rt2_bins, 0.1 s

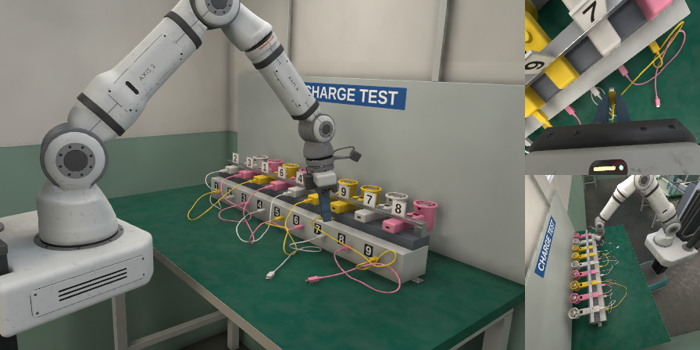R 587 -226 116, 12 -10 -99, -67 -74 -1, 11. Base. Camera -308 -822 472, 72 66 -23, 68 -73 2

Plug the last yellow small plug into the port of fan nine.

0 133 135 130 128 128 151 255 128 128 128
